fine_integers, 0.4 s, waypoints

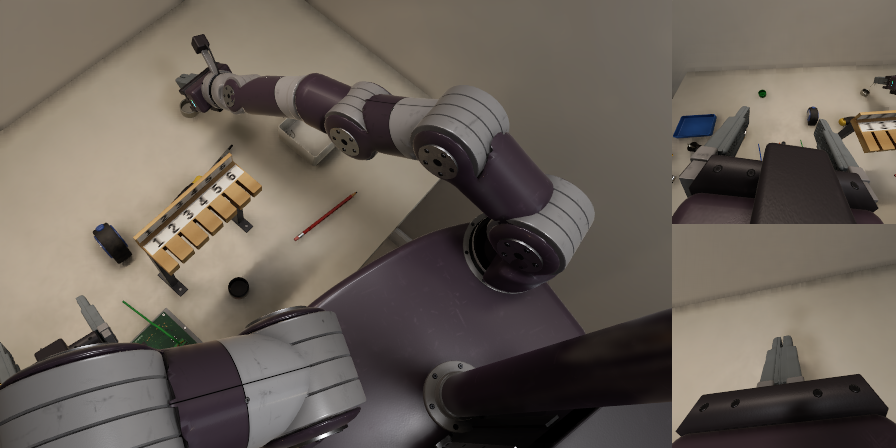R 703 33 99, 76 23 -61, 29 -96 0, 2. L 294 401 315, 85 14 -50, 9 -99 -13, 94. Base. Camera 37 223 1025, 25 -29 -92, -54 -83 11
70340,3254,9938,-26768,-3947,-13132,185,29390,40119,31540,-25943,-184,-14751,9400,0,0,0

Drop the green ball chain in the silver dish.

70481,3650,9376,-26767,-3947,-13132,522,29395,40110,31539,-25934,-182,-14760,9400,20,1,0
